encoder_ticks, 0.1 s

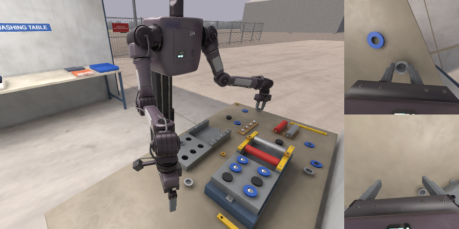R joints 13 6 18 86 12 -100 81, 489 -392 122, 0 0 -100, -93 38 0, 110. L joints 12 20 59 62 -4 -85 94, 320 656 49, 0 0 -100, 50 87 0, 38. Torso joints 915. Base. Camera 778 -598 619, -69 54 -48, 62 78 0
2191,2120,2254,3025,2188,911,2969,110,2184,2280,2715,2752,1999,1078,3113,38,915,0,0,2048

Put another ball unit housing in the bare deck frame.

2192,2120,2255,3024,2188,911,2968,110,2172,2218,2673,2901,2004,987,3117,28,915,0,0,2048
